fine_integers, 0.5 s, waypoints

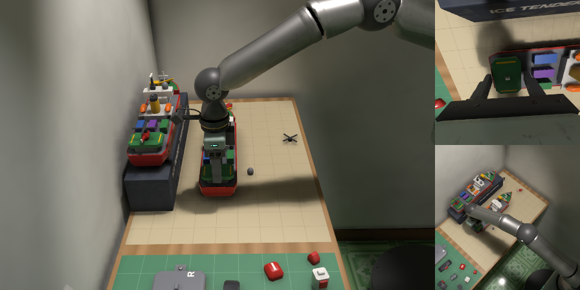R 716 92 77, 0 0 -100, 0 -100 0, 65. Camera 660 850 649, 6 -83 -55, -100 -3 -6
71649,9249,7727,31369,40,38,6491

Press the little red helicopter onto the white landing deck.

66440,2857,11108,30700,-1257,2117,6491
